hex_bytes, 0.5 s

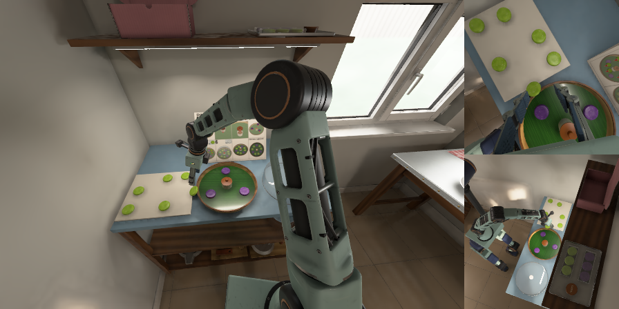R -176 558 480, -22 97 11, 16 -7 98, 63. Camera 673, 0 66 75, 100 0 0

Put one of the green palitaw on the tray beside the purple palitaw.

88A6AC9588B067D3E58AE
